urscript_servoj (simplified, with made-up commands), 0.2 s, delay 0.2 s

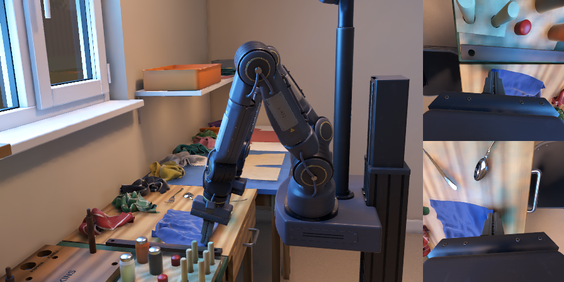R joints -50 51 -8 117 -49 24 -1, 358 42 796, 25 0 -97, -97 0 -25, 2. L joints 8 24 -9 135 -80 11 -31, 358 277 796, 25 0 -97, 97 0 25, 1. Torso joints 467. Base. Camera 41 1355 1353, 25 -94 -23, -97 -25 -4
right: servoj([-0.8702, 0.8844, -0.1390, 2.0343, -0.8569, 0.4276, -0.0129])
right: rq_move(251)
left: servoj([0.1406, 0.4152, -0.1649, 2.3480, -1.3956, 0.1933, -0.5358])
left: rq_move(252)
set_torso([0.467])
set_base([0.000, 0.000, 0.0000])

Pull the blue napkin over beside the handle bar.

right: servoj([-1.0069, 0.9305, -0.2366, 2.0957, -0.8700, 0.3248, 0.0946])
right: rq_move(255)
left: servoj([0.2641, 0.4348, -0.0895, 2.4356, -2.1034, 0.2171, 0.1194])
left: rq_move(244)
set_base([0.000, 0.000, -0.0002])
